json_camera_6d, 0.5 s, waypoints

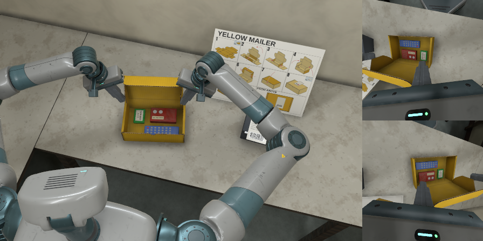R 11 -73 1399, -30 38 87, -92 -35 -17, 0. L -221 -83 1401, 30 40 87, -94 27 20, 0. Base. Camera 1396, 1 -46 -89
{"right": {"position": [0.011, -0.073, 1.399], "rotation": [-0.239, 0.859, -0.453, -0.922, -0.348, -0.172], "gripper": 0.000}, "left": {"position": [-0.221, -0.083, 1.401], "rotation": [0.157, 0.874, -0.459, -0.942, 0.272, 0.196], "gripper": 0.000}, "base": [0.000, 0.000, 0.000]}

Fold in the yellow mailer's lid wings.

{"right": {"position": [0.082, -0.078, 1.399], "rotation": [-0.243, 0.857, -0.454, -0.920, -0.352, -0.174], "gripper": 0.000}, "left": {"position": [-0.292, -0.093, 1.404], "rotation": [0.160, 0.873, -0.460, -0.941, 0.276, 0.197], "gripper": 0.000}, "base": [0.000, 0.000, 0.000]}
